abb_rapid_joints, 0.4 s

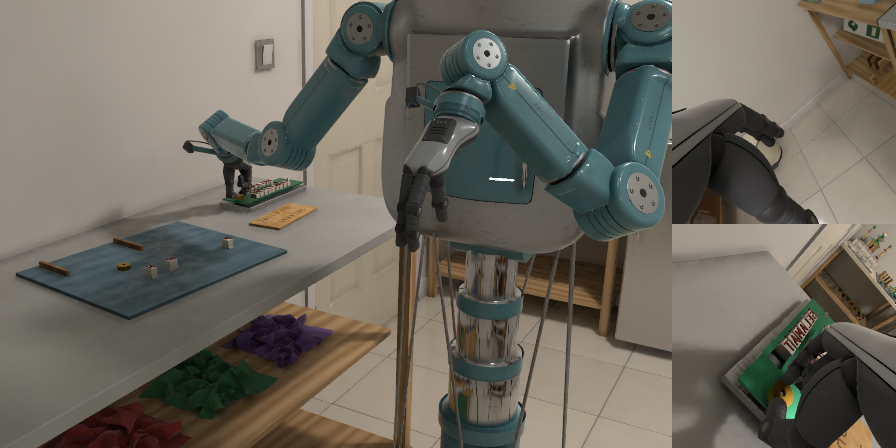R joints 7 34 116 65 -50 -77 64, -162 -712 878, 1 0 -100, -100 -8 -1, 10, tips 18 29 106, 18 64 108, 6 45 63. L joints 47 6 -41 113 10 -115 44, 469 56 1106, 0 0 -100, -100 0 0, 96, tips 15 12 123, 21 -106 124, 4 -106 125. Torso joints 416. Base. Camera 1332 414 1406, -83 -47 -31, -49 87 0
T_ROB_R: MoveAbsJ [7.3,33.6,115.8,65.3,-50.4,-77.2,64.1], vmax, fine, tool0;
T_ROB_R: g_MoveTo 10.1;
T_ROB_R: Set_thumb [18.0,29.4,106.3];
T_ROB_R: Set_index [17.7,64.4,108.4];
T_ROB_R: Set_middle [6.5,44.7,63.4];
T_ROB_L: MoveAbsJ [47.1,5.9,-40.8,113.4,9.8,-114.5,44.5], vmax, fine, tool0;
T_ROB_L: g_MoveTo 96.0;
T_ROB_L: Set_thumb [15.2,12.0,123.1];
T_ROB_L: Set_index [21.2,-105.7,124.2];
T_ROB_L: Set_middle [4.1,-106.2,125.3];
Set_torso [416.3];
Set_base [0.0,0.0,0.0];

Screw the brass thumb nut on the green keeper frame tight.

T_ROB_R: MoveAbsJ [1.5,22.3,115.5,80.1,-22.9,-67.4,25.2], vmax, fine, tool0;
T_ROB_R: g_MoveTo 13.7;
T_ROB_R: Set_thumb [18.1,26.8,106.8];
T_ROB_R: Set_index [17.7,66.4,108.4];
T_ROB_R: Set_middle [6.5,44.3,63.4];
T_ROB_L: MoveAbsJ [47.1,5.8,-40.9,113.4,9.8,-114.6,44.5], vmax, fine, tool0;
Set_base [0.0,-0.1,0.0];
